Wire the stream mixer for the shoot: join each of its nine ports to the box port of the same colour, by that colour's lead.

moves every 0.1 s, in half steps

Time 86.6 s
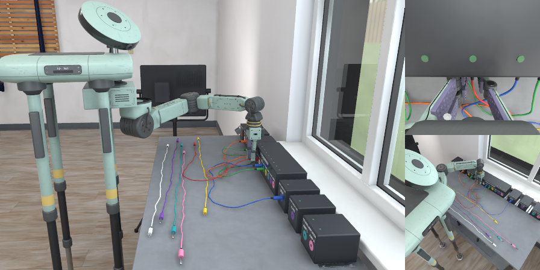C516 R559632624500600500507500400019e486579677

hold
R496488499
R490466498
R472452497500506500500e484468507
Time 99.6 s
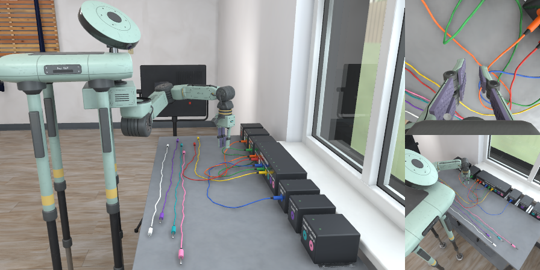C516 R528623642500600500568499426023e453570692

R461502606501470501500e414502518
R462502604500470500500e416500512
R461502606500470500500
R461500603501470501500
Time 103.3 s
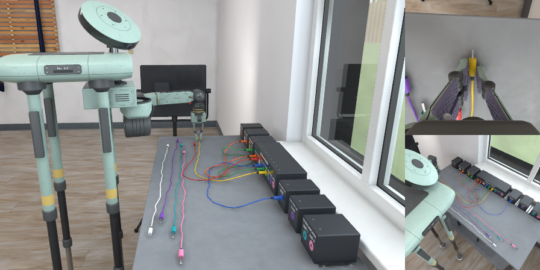C516 R495641732500600500599500511011e413581694

hold
hold
hold
R501486499
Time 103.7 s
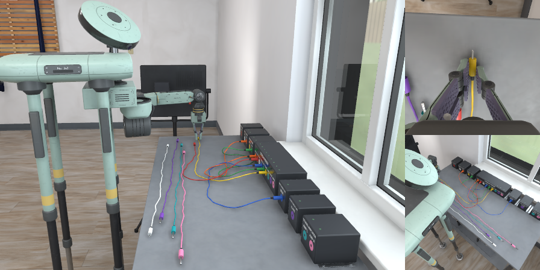C516 R495641732500600500599500511011e413581694

R501464499
R506444492500504500500
R513438479500512500500
R523450466500522500500
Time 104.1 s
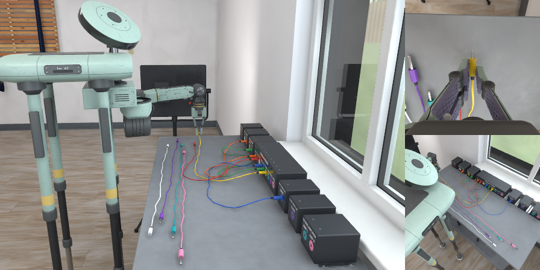C516 R496631730500600500600500507011e413577694

R530466459500532500500e514480500
R532486455499538501500e518488502
R533494451500540500500e520494503
R536498448500538500500e520500503
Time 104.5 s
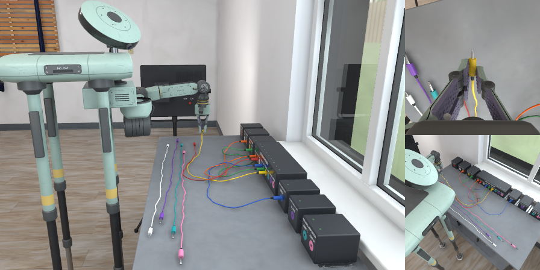C516 R503627720500600500598500482011e416575694

R537498447500538500500e523500503
R537498447497540500500e525500503
R537498447499538499500
R536496448500538500500
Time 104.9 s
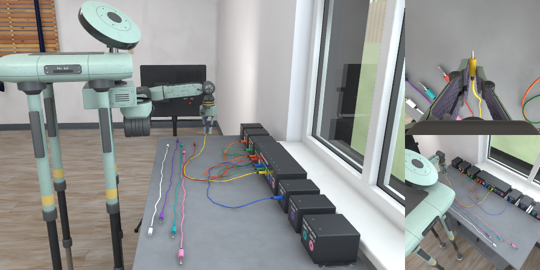C516 R510626709500600500590500456011e421574695

R536498448500540500500
R536498448500540500500
R537498447500538500500
R536498445500538500500e534496500
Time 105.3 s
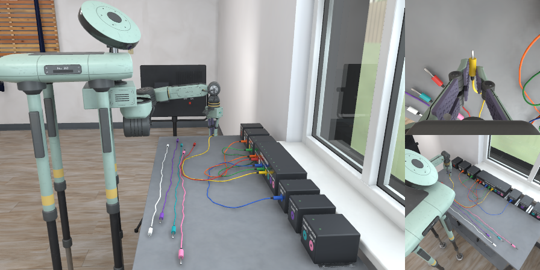C516 R518626699500600501574500432011e428575696

R537498447499538499500e535492499
R536498448499538499500e538498499
R536496448500538500500
R537498447500540500500
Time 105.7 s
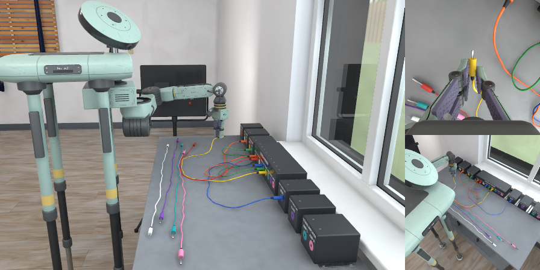C516 R525625688500600500553500415011e436575695

R536498448500540500500
R536498448500538500500
R536498445500538500500e544496493
R536500448500538500500
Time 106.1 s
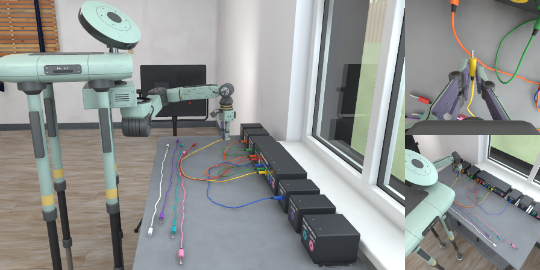C516 R533625677500600500527500404011e445575694

R534504455500538500500
R541516468500530500500
R548536481
R551542492
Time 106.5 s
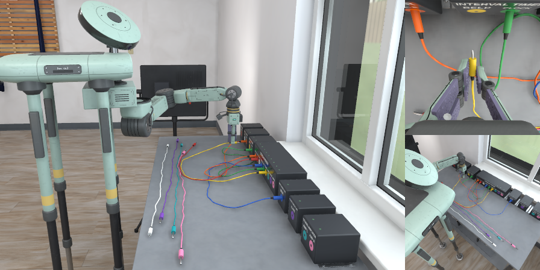C516 R541628669500600500507500400011e455577693

R547530499e540510489
R533512502
hold
hold
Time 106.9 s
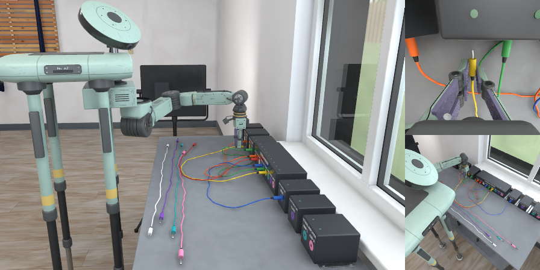C516 R548632669500600500507500400011e461579691

hold
R500500500
R507500499
R520500500
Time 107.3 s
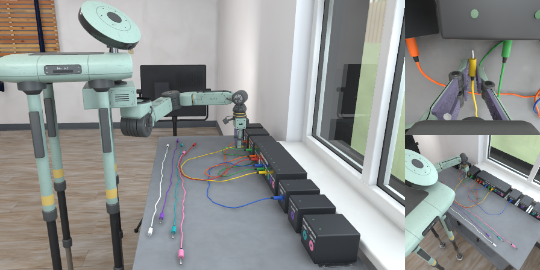C516 R548632669500600500507500400011e461579691

R525500500
R524500502
R523500500
R524500502
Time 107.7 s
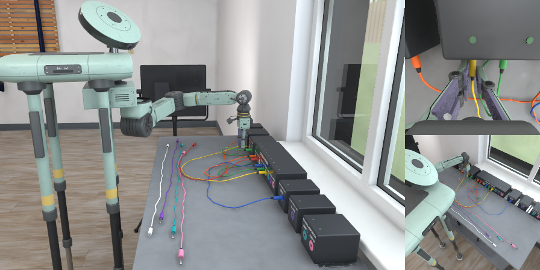C516 R553632669500600500507500400011e466579689

R524500502
R528500503
R527500502
R524502502500500494500
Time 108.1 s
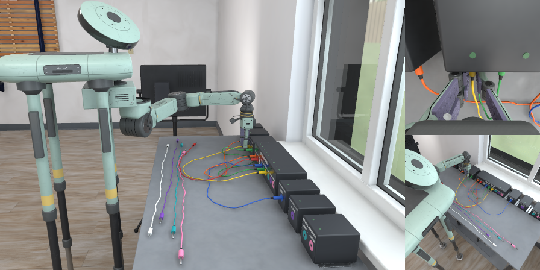C516 R557632670498600500507500400011e470579687

hold
hold
R506500500e494492503
R497500500
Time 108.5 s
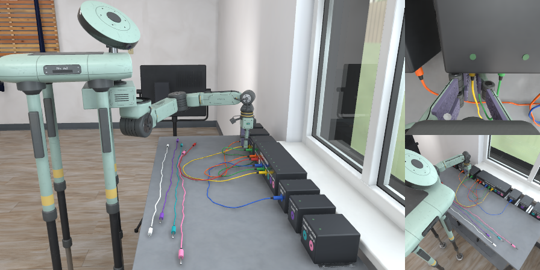C516 R557632670498600500507500400011e469579687

R497500500
hold
hold
R499498499500500500512
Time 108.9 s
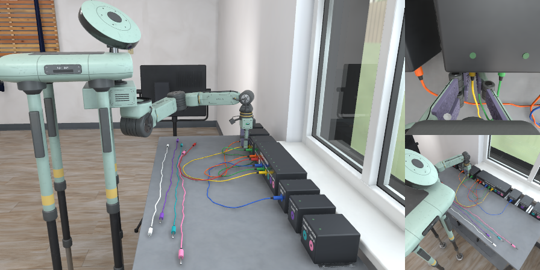C516 R557632670500600500507500400011e468579688

hold
hold
hold
hold
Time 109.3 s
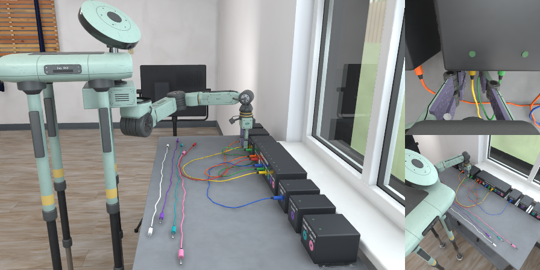C516 R556632670500600500507500400023e468579688

hold
R496488501
R489468500
R476454498500494500500
R458454497500482500500
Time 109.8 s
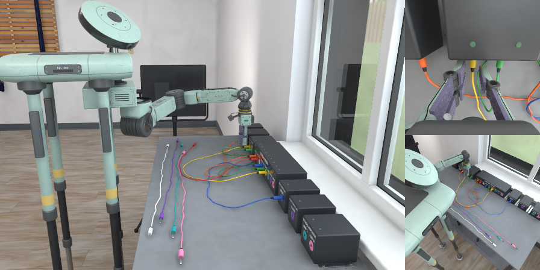C516 R554627670501600500508500400023e466576689

R445466501499472501500e450478515
R439482509499466501500e443482516
R438494519499462501500
R438500528500460500500
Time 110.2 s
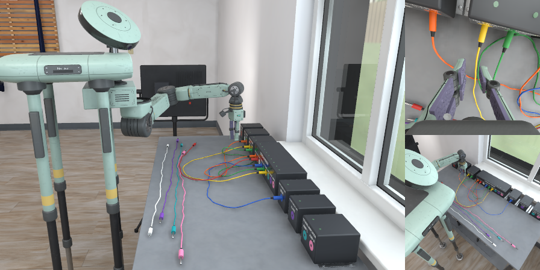C516 R542622671501600500531500405023e454573692

R440502531499462501500
R440504533499462501500
R439504535499462501500e436498509
R439502535500462500500e433494506
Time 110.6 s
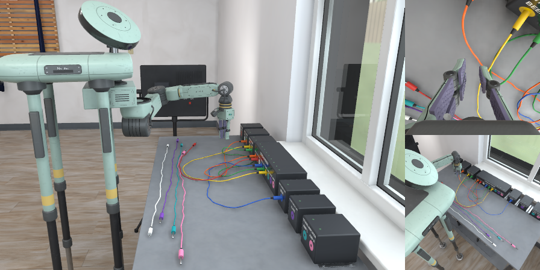C516 R529623678501600500556499417023e441573695

R440502533500462500500e436496504
R440504533500462500500e436496501
R439504535499462501500
R439502535500464503500
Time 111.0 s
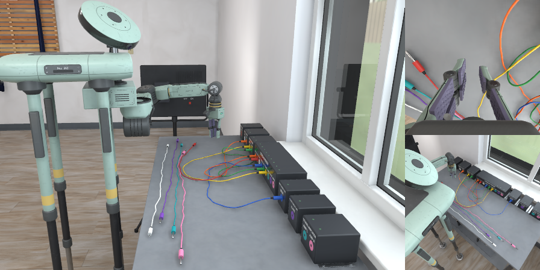C516 R517623685501600500576499435023e427573695

R440502533500462503500
R440504533500462500500
R440506533500462500500
R440510533500462500500e441498488
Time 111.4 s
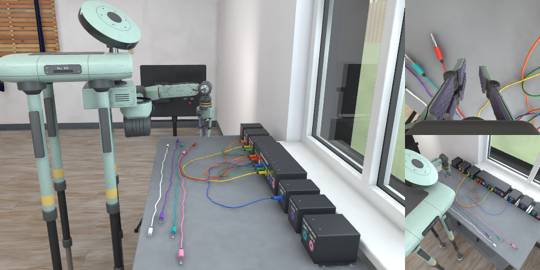C516 R504624692501600500591500458023e414573694

R443512533500462500500e445500487
R443516533500462500500e444502485
R447516529500466500500
R460514522499474501500
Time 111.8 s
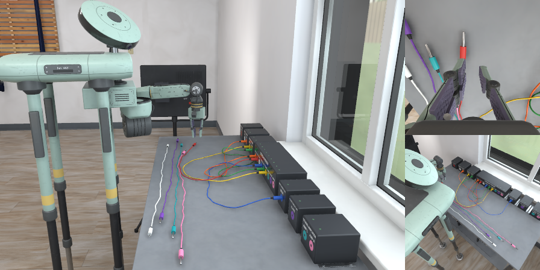C516 R493627698501600500599499484023e402574691

R473510515499482501500
hold
hold
hold
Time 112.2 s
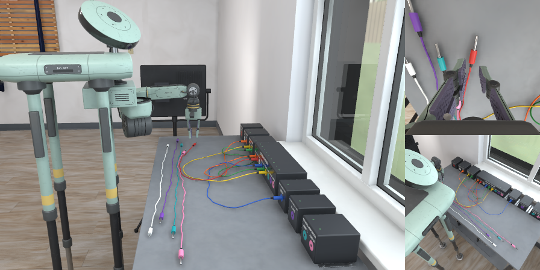C516 R489628700500600499600500492023e399575690

R500500500
R500502500501502501500
R499514501501510501500
R499526501500518500500
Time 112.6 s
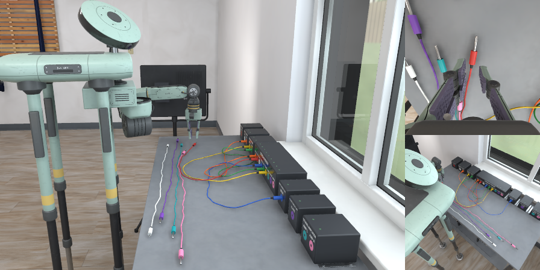C516 R489630701500600500599500487023e400575690

R500536503500524500500
R500540503501526499500
R500544500500518500500e499518501
R500542500
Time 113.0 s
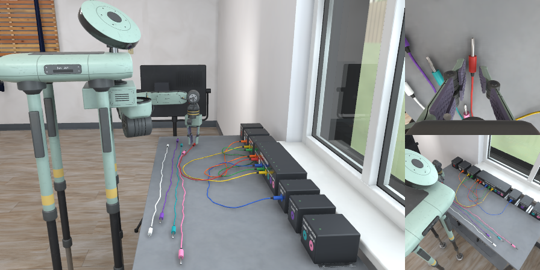C516 R489637701500600500596500473023e399580690

R500526500
hold
hold
R500500500
R500500500500500500477
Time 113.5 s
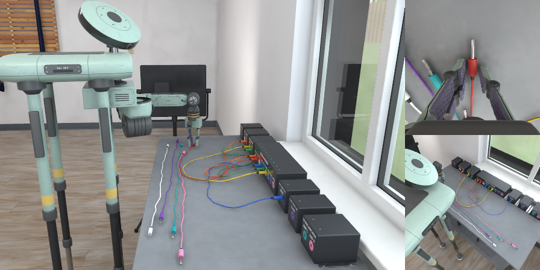C516 R489641701500600500596500473023e399581691

hold
R500500500
hold
hold
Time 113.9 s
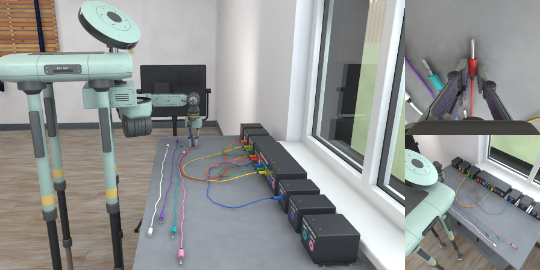C516 R489641701500600500596500473013e399581691

hold
hold
hold
R500496500
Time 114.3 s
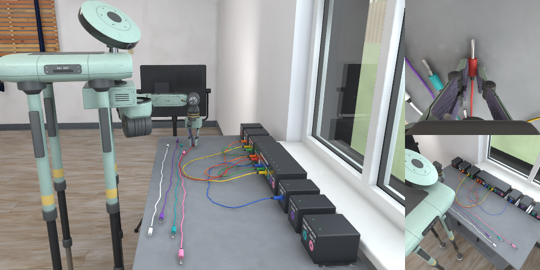C516 R489641701500600500596500473013e399581691

R501476501
R503452503500502500500
R515440510500510500500
R527442519500518500500
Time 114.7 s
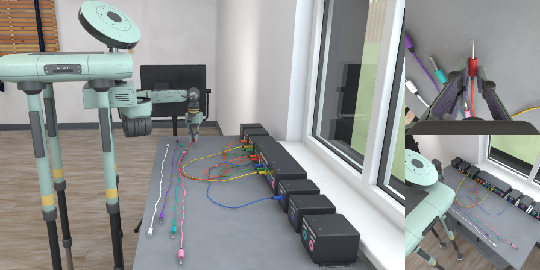C516 R490633702500600500596500470012e400578691

R535460524500528500500e537478509
R537478526500536500500
R541490527501540499500
R545494532501540499500
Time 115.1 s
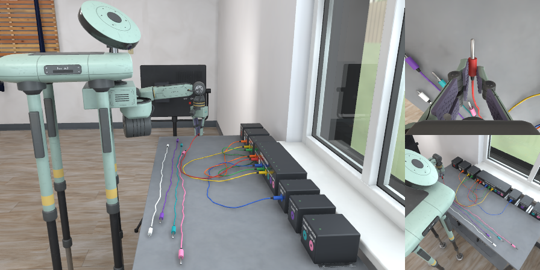C516 R498627707500600500586500449012e409575693

R546498533503540500500
R546498533501540501500
R546498530500540500500e549500508
R545498532501538499500e551496506
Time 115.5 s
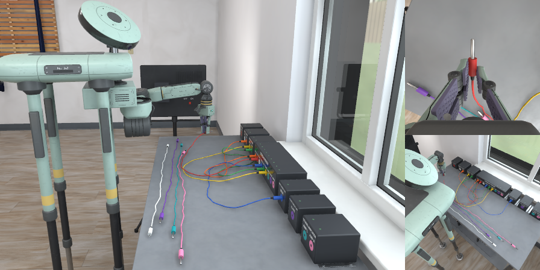C516 R506626713500600500570500429012e420576695

R545496532501538499500
R546496533501540499500
R546498533501540499500
R546496533501540499500
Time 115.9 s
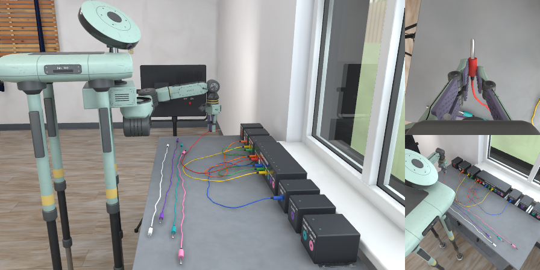C516 R517625721500600500544500410012e431577696

R546496533501540499500
R546496533503540500500
R545500529503540500500e555494493
R545506526500538500500e555496491
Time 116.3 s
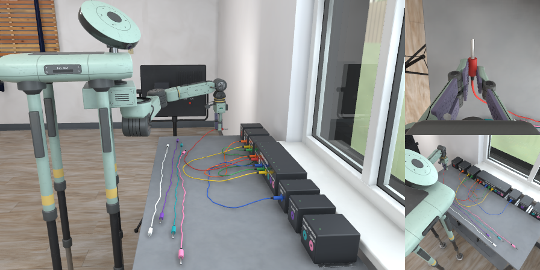C516 R526625727500600500517500401012e443577695

R549524519500524500500
R555542513
R551538506
R541522505
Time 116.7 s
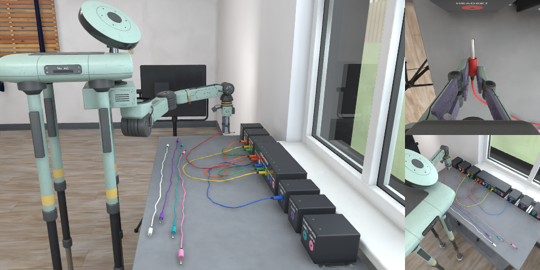C516 R537631730500600499506499400012e455580693

R524508502
R510504502
R500500500501500499500
hold
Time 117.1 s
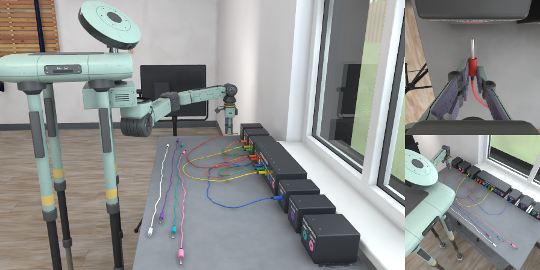C516 R540632730500600500506500400012e459580692

hold
hold
R514500500
R527498502
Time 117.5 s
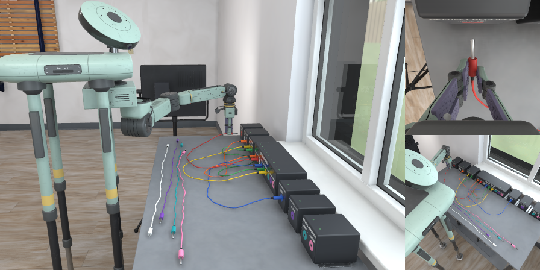C516 R540632730500600500506500400012e459581692

R530500502
R525500503
R525500503
R528500503
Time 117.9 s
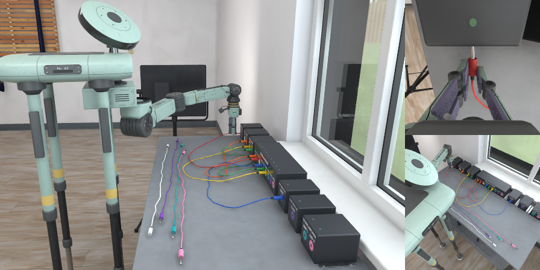C516 R546632731500600500506500400012e467581689

R530500502
R530498502
R533500502
R535500502
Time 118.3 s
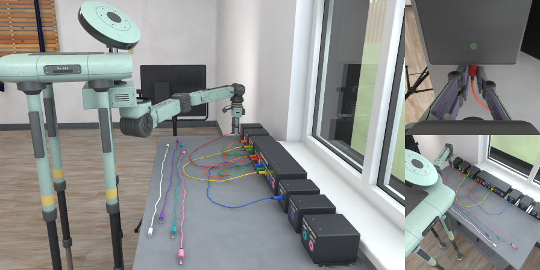C516 R551632731499600499506499400013e475581684

R530500502
hold
hold
R507500501
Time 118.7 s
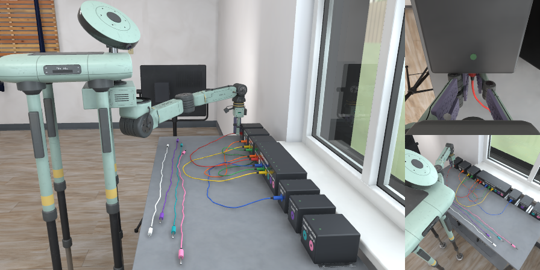C516 R553632731498600499507499400012e479580682

R499500501
R497500500
hold
hold
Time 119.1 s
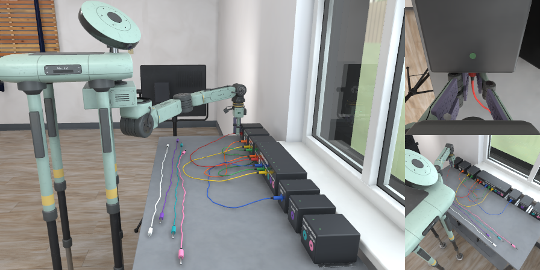C516 R553632731500600500506500400012e476581684

R500498500500500500510
hold
hold
hold
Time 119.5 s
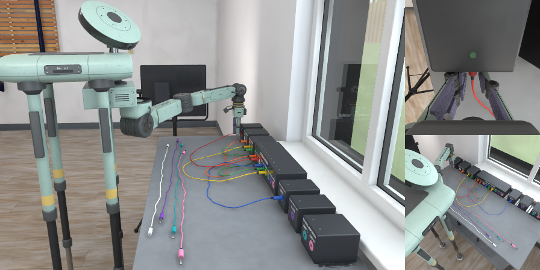C516 R552632731500600500507500400023e476581684

R497498500
R492478500e490482504
R482458498500498500500e479472510
R460448497500488500500e449474522
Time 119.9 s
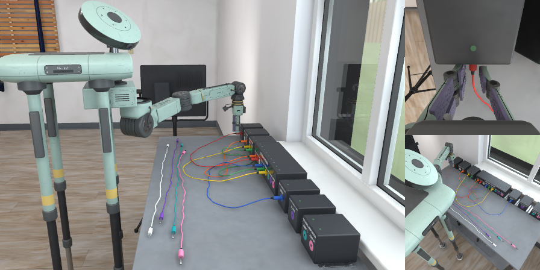C516 R551628731500600500507500400023e474578685

R438458491499476499500e419480537
R427476477499466499500e396486540
R424488460499462501500
R430498446499462501500
